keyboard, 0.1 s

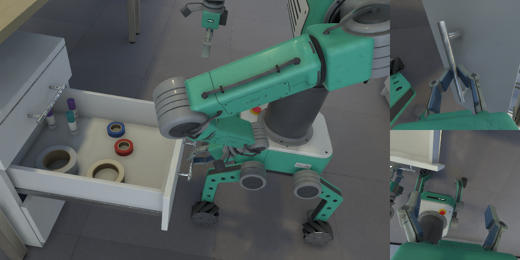R 95 530 902, 0 100 0, 13 0 99, 116. L 72 769 624, -76 64 9, -64 -77 8, 9. Base. Camera 1136, 7 71 70, 99 -10 0

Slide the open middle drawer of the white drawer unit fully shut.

L> a8 r1 w1 x9
